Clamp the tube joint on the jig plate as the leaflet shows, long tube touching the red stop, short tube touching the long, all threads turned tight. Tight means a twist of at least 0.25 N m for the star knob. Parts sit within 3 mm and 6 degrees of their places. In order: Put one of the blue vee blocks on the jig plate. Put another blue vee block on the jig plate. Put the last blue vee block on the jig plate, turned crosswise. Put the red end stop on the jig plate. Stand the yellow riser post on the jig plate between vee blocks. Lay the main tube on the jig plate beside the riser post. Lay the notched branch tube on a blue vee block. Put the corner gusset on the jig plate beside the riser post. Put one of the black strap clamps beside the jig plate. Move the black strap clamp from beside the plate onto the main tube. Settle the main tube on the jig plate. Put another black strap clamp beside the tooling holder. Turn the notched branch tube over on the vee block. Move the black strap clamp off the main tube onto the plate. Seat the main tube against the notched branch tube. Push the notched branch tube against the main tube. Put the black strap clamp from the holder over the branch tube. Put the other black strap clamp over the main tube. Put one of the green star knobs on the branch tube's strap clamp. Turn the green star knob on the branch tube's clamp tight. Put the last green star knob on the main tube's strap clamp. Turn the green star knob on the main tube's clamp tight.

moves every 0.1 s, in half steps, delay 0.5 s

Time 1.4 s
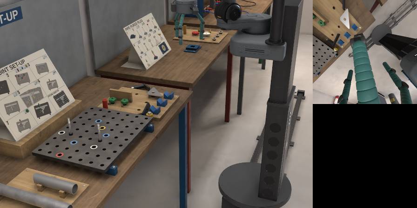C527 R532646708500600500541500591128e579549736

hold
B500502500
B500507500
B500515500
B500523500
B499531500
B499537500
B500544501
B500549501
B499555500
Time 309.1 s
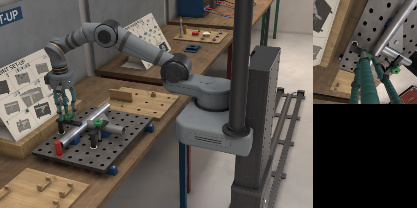C527 R398697622500600500549500587048e453605610

R500498500500392500500
R500500500498390501500
R500502500499390498500
R500500500499390498500
R499500498500390500500
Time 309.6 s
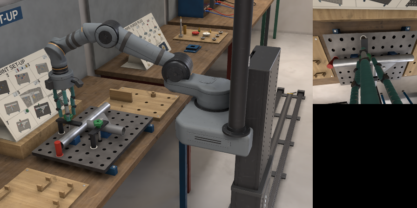C527 R398697623500600500451500587048e453606611

R500500500500390500500
R500500500500390500500
R500500500500390500500
R500500500500414500500
R500500500500458500500
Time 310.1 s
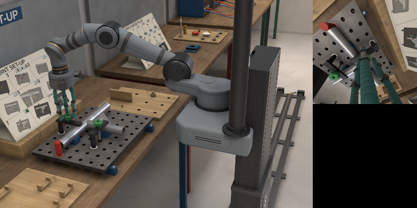C527 R398697623500600500400500504048e454607612

hold
R501500502500500500500
R501500502500500500480
hold
hold
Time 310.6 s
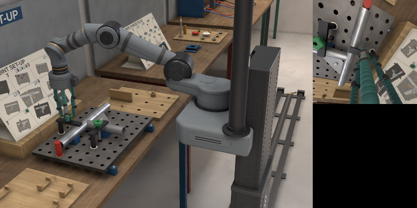C527 R398697622500600500428500431048e454607612

R499500498
hold
hold
R499500498500524500500
R499500498500568500500
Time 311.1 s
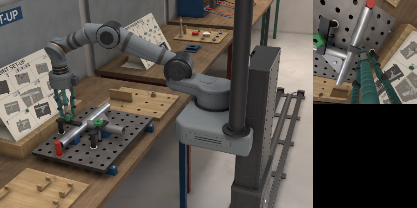C527 R398697623500600500428500431039e454607612

R499500498500600500500e501504502
R497500499500610500500
R497500499500610500500
R496500497500608500500
R496500497500608500500
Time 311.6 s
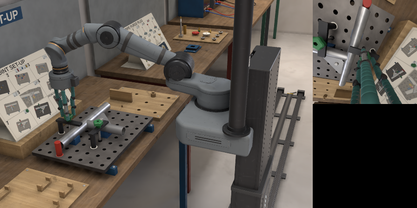C527 R398697623500600500414500449038e454607612

R496500497500610500500
R497500499500610500500
R497500499500610500500
R497500499502610499500
R497500499502610499500
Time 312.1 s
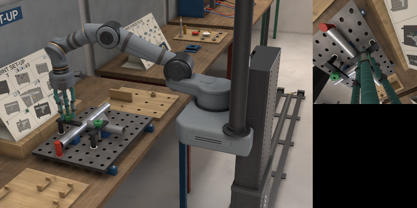C527 R398697623501600499411501546038e454607612

R497500499501610502500
R497500499501610502500
R497500499501612502500
R497500499503610501500
R497500499502610499500
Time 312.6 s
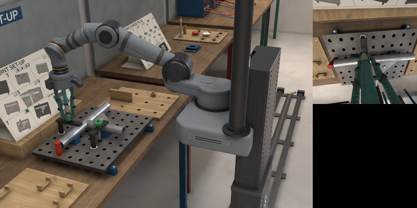C527 R398698623501600500493500600038e453606611

R497500499502610499500
R497500499503610501500e502498499
R497500499503610501500
R498500501502610499500
R497500499502608499500
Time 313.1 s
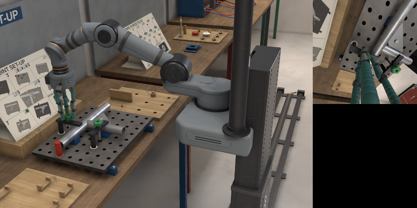C527 R398698623501600499582500558037e452605610

R497500499502610499500
R499500498502610499500
R499500498502610499500
R499500498502610499500
R499500498502610499500
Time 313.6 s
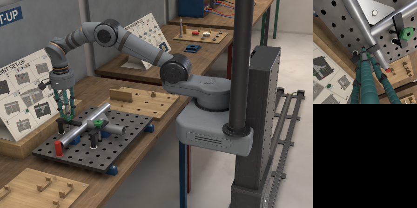C527 R398698623500600499592500460037e452605609

R499500498499610498500
R499500498500584500500
R499500498500542500500
hold
hold
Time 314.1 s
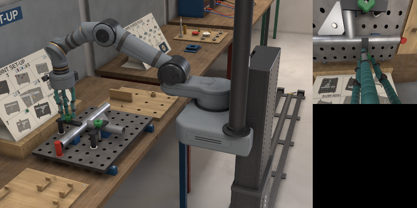C527 R398698623500600500514500401037e452604607

R499500498499500498510
hold
R499500498
hold
R501500502500492500500
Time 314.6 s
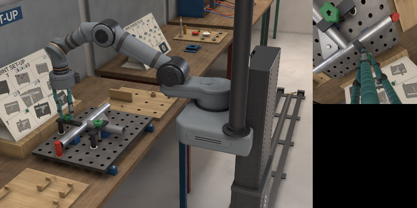C527 R398698623500600500475500403037e451604606

R501500502500456500500
R500500500500416500500
R500500500500396500500
R500500500498392501500
R500500500498392501500
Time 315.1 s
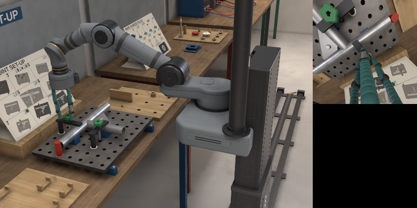C527 R398698622501600499477499403048e451605607

R498500501498394501500
R500500500500394500500
R501500502500394500500
R500500500498392501500
R500500500498394501500
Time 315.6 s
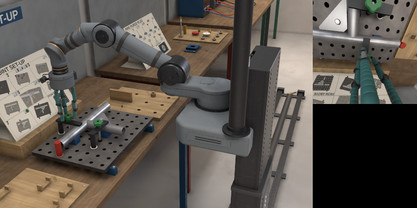C527 R398698623501600499562499422048e452605608

R500500500500394500500
R500500500500392500500
R500500500500392500500
R500500500499394498500
R500500500499394498500
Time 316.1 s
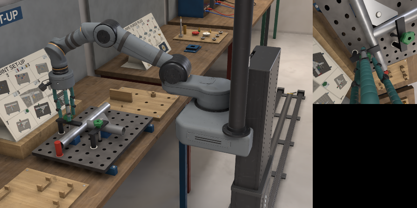C527 R398698623500600499600500509048e452605610

R500500500497394499500
R500500500498394501500
R500500500498392501500
R500500500500392500500
R500500500500392500500
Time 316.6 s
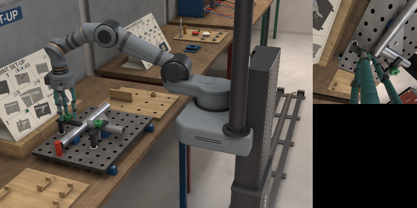C527 R398698623501600500547500589048e453606610

R500500500500394500500
R500500500500402500500
R500500500500438500500
R500500500500476500500
hold
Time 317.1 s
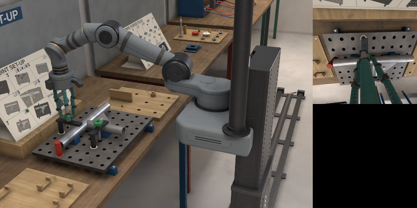C527 R398698623500600500451500587048e453606611

R500500500500502500480
R500500500
hold
hold
hold
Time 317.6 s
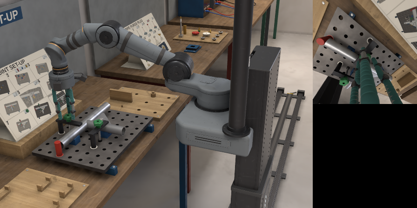C527 R398698623500600500416500554048e454607612

hold
R498500501500506500500
R498500501500540500500
R498500501500580500500
R497500499500598500500
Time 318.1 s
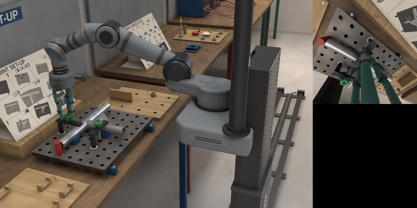C527 R398698623500600500416500555038e454607612

R497500499500600500500
R498500501500602500500e501502502
R498500501500600500500
R498500501502600499500
R497500499502602499500
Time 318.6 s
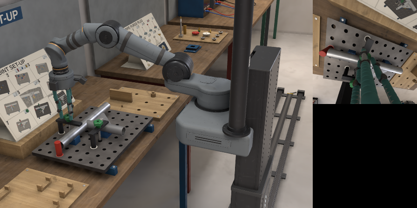C527 R398698623500600500451501587038e453606611

R497500499502602499500
R499500498502600499500
R499500498502600499500
R499500498502600499500
R499500498502602499500
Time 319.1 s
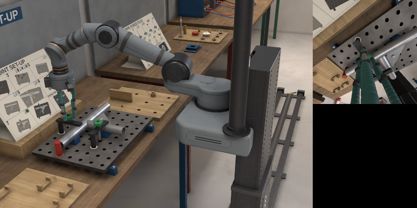C527 R398698623500600499542500591038e453606611

R499500498502600499500
R499500498502600499500
R499500498502600499500
R499500498502602499500
R499500498502602499500
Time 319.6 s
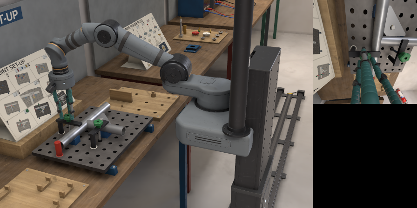C527 R398698623500600499598500520037e452605610

R499500498502604499500
R499500498502598499500
R499500498500566500500
hold
hold
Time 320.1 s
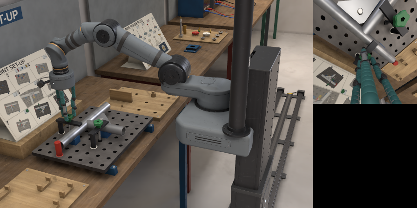C527 R398698623500600499575499434037e452604608

hold
R497500499500506500514
hold
hold
hold
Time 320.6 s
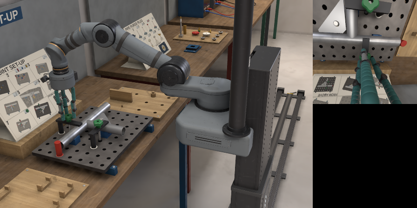C527 R398698623500600500539500408037e452604607

hold
hold
hold
hold
R500488500
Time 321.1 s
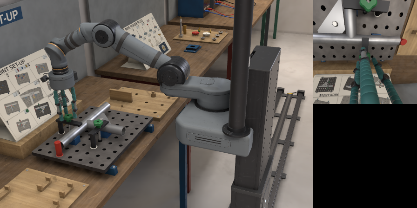C527 R398698623500600500537500407052e451604607

R502474499
R504454500
R512442496
R535442489e537446497
R561452480
R568464479
R559472479
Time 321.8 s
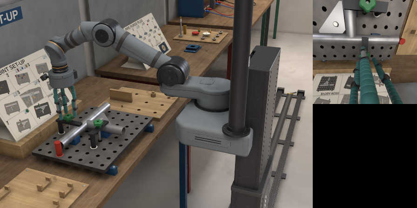C527 R398694623500600500537500407052e453602607

R540484486
R523492493
R512498496
hold
hold
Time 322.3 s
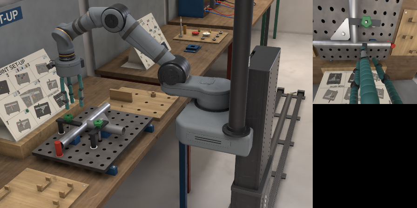C527 R410681619499600500537500407052e465586604

R500500500
hold
hold
hold
hold
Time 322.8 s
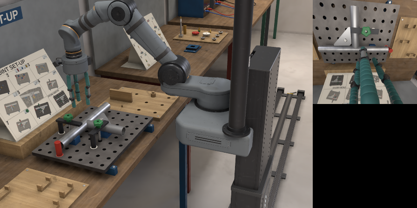C527 R415679617500600500537500407052e468583603

hold
hold
hold
hold
hold
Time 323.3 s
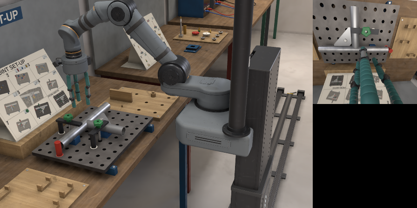C527 R415679617500600500537500407052e468583603

hold
hold
hold
hold
hold
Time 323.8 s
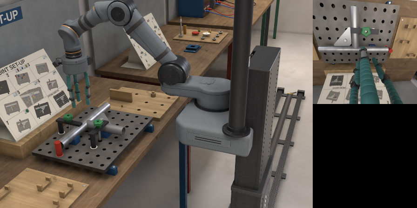C527 R415679617500600500537500407052e468583603

done
